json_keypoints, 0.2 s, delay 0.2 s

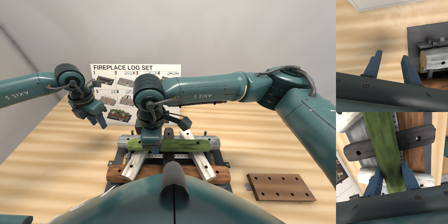R 316 50 161, 0 0 -100, -100 -3 0, 37. L 417 291 133, 0 1 -100, -34 -94 -1, 40. Base. Head 2 46. Camera 110 3 527, 69 2 -72, 3 -100 0
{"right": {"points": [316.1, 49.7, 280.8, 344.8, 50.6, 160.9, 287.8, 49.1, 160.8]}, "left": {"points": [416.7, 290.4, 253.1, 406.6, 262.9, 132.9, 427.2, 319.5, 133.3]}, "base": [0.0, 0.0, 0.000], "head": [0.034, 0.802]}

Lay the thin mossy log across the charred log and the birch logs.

{"right": {"points": [316.1, 48.5, 275.8, 326.3, 50.0, 155.9, 306.3, 49.5, 155.8]}, "left": {"points": [416.6, 290.4, 253.2, 406.5, 262.8, 133.0, 427.1, 319.4, 133.4]}}
